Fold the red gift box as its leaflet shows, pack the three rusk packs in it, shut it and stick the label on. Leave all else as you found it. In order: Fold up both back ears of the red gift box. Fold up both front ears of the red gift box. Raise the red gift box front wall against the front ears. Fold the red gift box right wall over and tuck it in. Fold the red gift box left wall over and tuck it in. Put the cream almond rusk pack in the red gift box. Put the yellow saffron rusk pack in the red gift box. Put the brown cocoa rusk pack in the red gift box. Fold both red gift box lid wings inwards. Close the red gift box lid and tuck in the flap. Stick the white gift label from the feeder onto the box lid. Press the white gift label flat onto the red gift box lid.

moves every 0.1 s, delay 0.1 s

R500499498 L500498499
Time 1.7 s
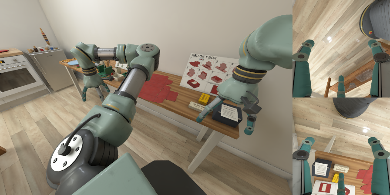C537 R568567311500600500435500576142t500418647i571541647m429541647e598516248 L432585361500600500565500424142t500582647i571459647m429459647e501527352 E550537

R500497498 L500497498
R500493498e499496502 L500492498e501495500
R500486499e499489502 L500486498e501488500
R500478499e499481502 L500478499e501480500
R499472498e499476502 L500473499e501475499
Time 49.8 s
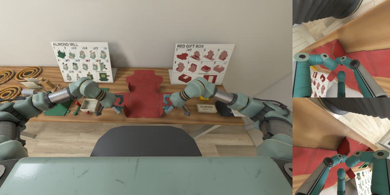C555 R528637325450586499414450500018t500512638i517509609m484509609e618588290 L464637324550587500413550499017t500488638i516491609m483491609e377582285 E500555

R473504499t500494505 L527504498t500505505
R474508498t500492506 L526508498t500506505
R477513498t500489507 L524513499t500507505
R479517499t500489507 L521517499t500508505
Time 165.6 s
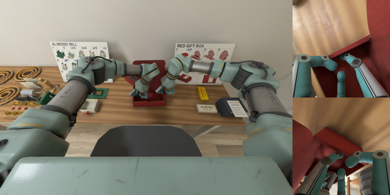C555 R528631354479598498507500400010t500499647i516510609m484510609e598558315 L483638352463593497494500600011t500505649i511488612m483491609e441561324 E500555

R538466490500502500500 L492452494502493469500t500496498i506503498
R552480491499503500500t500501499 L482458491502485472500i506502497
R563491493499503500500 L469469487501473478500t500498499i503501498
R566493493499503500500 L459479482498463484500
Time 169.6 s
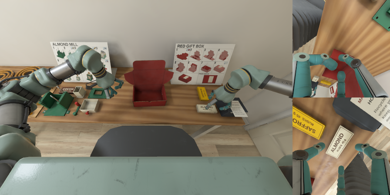C555 R605631329500600500495500400093t500444647i546527647m453526647e640552270 L454615339521598501416517552009t500500647i516491608m483491609e385570299 E500555

R498498499
hold
hold
hold
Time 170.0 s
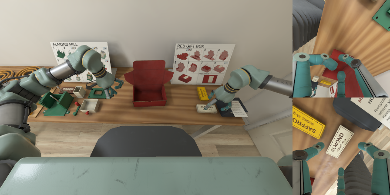C555 R605631329500600500495500400097t500443647i549528647m451528647e640552270 L454615339521598501416517552009t500500647i516491608m483491609e385570299 E500555

hold
R500513499
R500527499
R500537499
R499535499e494511512
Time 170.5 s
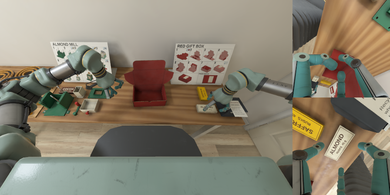C555 R605638329500600499495499400097t500443647i549528647m451528647e639555272 L454615339521598501416517552009t500500647i516491608m483491609e385570299 E500555

R499530499
R499523499
R499514499
hold
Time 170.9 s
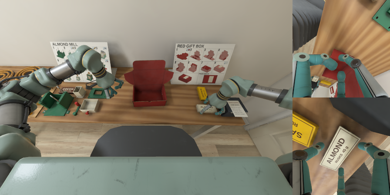C555 R605647329500600500495500400097t500443647i549528647m451528647e638557274 L454615339521598501416517552009t500500647i516491608m483491609e385570299 E500555

hold
hold
Rt500505500i497498500m503499500
Rt500506500i496498500m504498500
Ri496498500
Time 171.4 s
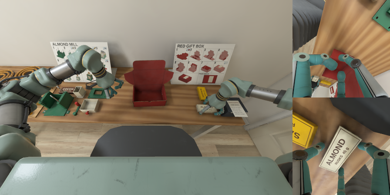C555 R605648329500600500495500400092t500447647i547527647m453527647e638558274 L454615339521598501416517552009t500500647i516491608m483491609e385570299 E500555

Rt500503500i496498500m504498500
Rt500504500i496498500m504498500
Rt500504500i496498500m504498500
Rt500504500i496497500m504498500
Rt500505500i496497500m504497500
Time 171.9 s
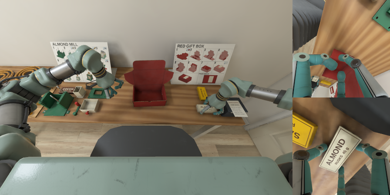C555 R605648329500600500495500400080t500453647i541524647m458524647e638558274 L454615339521598501416517552009t500500647i516491608m483491609e385570299 E500555

Rt500505500i496497500m504497500
Rt500500499i496497500m504497500
Rt500503499i497498499m503498499
Rt500507499i493496499m507496499
Rt500509499i493495499m507495499
Rt500510499i493494499m507494499
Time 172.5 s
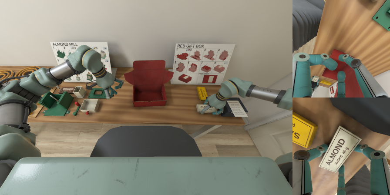C555 R605648329500600500495500400073t500454646i537523646m462523647e638558274 L454615339521598501416517552009t500500647i516491608m483491609e385570299 E500555

hold
Ri496494499m504494499
Ri496493499
hold
R499495499
R499477499i497493499m503493499
R499457499
